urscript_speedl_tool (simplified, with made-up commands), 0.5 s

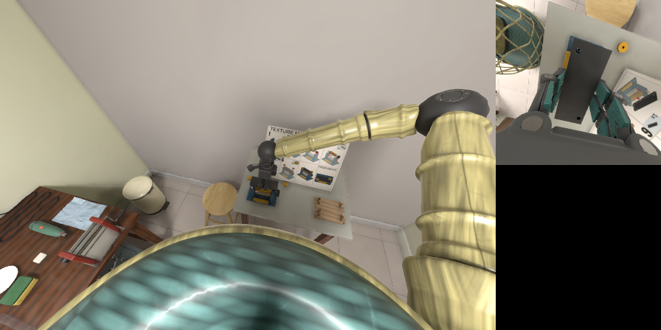R 83 716 454, 1 100 0, 25 0 97, 52. Camera 863, 0 78 62, 100 0 0

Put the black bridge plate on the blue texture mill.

speedl(in_tool([0.002, 0.000, 0.037, 0.01, 0.00, 0.01]), a=5)
rq_move(154)
